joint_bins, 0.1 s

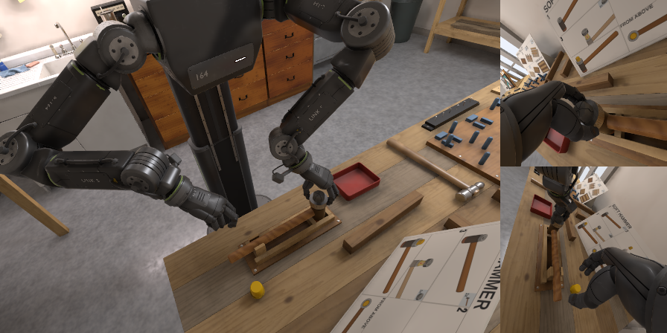R joints 4 66 -25 131 57 -54 2, 383 -210 201, 0 1 -100, 70 71 0, 44, tips 13 11 104, 20 67 105, 5 67 105, -8 34 55, -18 33 50. L joints 85 8 -133 105 48 -81 152, 427 61 100, 0 0 -100, -81 -58 0, 41, tips 14 -12 105, 20 -67 105, 5 -65 105, -8 -36 47, -18 -35 43. Torso joints 882. Base. Camera 738 -272 688, -65 31 -70, 55 82 -15

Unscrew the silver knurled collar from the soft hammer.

128 128 128 128 128 128 128 138 128 128 128 128 128 128 128 128 128 128 128 128 128 128 128 128 128 128 128 128 128 128 84 127 138 131 128 123 130 128 124 130 128 128 128 128 128 128 128 128 128 128
